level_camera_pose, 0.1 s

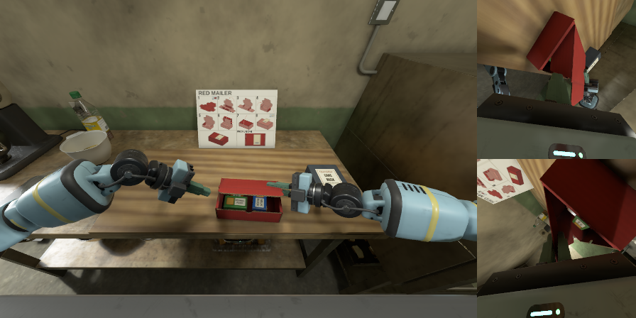R 108 424 332, -84 31 44, -1 81 -59, 7. L -101 403 297, 73 67 15, 59 -72 37, 0. Base. Head 0 42. Camera 1428, 0 67 74, 100 0 0
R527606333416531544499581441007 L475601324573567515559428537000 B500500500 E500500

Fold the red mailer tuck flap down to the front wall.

R527606333416531544499581441000 L478591323571569510563430534004
